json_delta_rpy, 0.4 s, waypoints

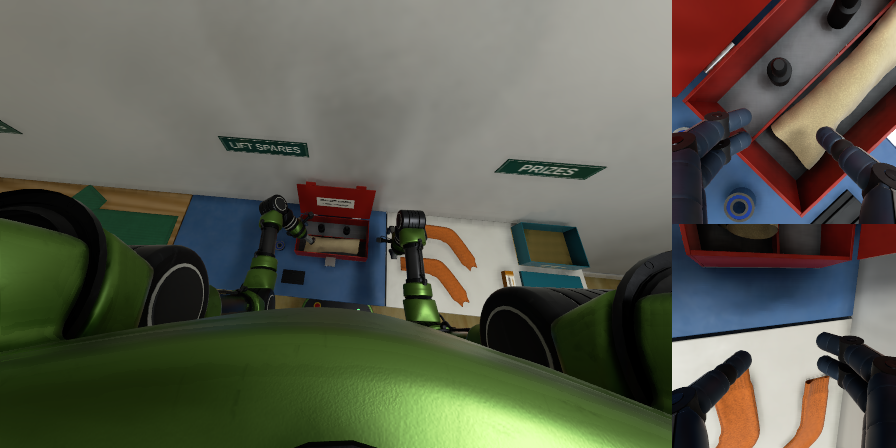R 403 -193 130, 34 5 -94, 94 6 34, 58, tips 0 -38 145, 12 37 147, -12 37 146. L 420 159 103, 23 -24 -94, -76 -65 -2, 57, tips 0 38 145, 12 -37 147, -12 -37 147. Base. Camera 90 6 1014, 39 4 -92, 10 -100 0

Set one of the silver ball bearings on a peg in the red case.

{"right": {"position": {"x": -0.8, "y": -30.8, "z": 3.5}, "rotation": {"roll": -3.1, "pitch": -1.5, "yaw": -0.5}, "thumb": {"thumb_x": 0.0, "thumb_y": -0.4, "thumb_z": 0.3}, "index": {"index_x": 0.0, "index_y": 0.9, "index_z": -0.1}, "middle": {"middle_x": 0.0, "middle_y": 0.0, "middle_z": -0.1}}, "left": {"position": {"x": 7.9, "y": 24.8, "z": 0.1}, "rotation": {"roll": 0.7, "pitch": 4.5, "yaw": 20.5}, "grip": 0.45, "thumb": {"thumb_x": 0.0, "thumb_y": 0.2, "thumb_z": 0.2}, "index": {"index_x": 0.0, "index_y": -0.2, "index_z": 0.0}, "middle": {"middle_x": 0.0, "middle_y": -0.3, "middle_z": 0.0}}, "base": {"forward": 0.0, "left": -0.1, "turn_left": 0.0}}
